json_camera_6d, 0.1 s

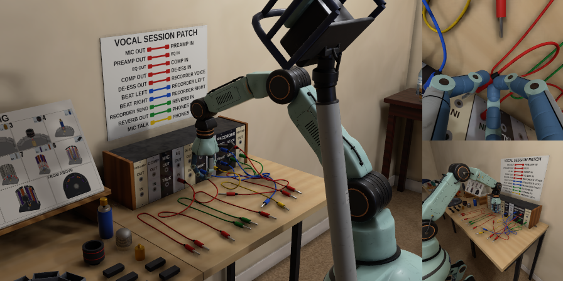R -19 126 1771, 1 94 33, -55 28 -79, 5, tips 0 -13 144, 3 8 143, -8 6 144. Base. Camera 782, 0 -94 -33
{"arm": {"position": [-0.019, 0.126, 1.771], "rotation": [0.838, 0.171, -0.518, -0.545, 0.285, -0.789], "gripper": 0.005, "thumb": [0.000, -0.013, 0.144], "index": [0.003, 0.008, 0.143], "middle": [-0.008, 0.006, 0.144]}, "base": [0.000, 0.000, 0.000]}

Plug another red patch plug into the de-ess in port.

{"arm": {"position": [-0.028, 0.132, 1.783], "rotation": [0.864, 0.159, -0.477, -0.503, 0.297, -0.812], "gripper": 0.021, "thumb": [0.000, 0.013, 0.127], "index": [-0.014, -0.015, 0.121], "middle": [0.010, -0.018, 0.124]}, "base": [0.000, 0.000, 0.000]}
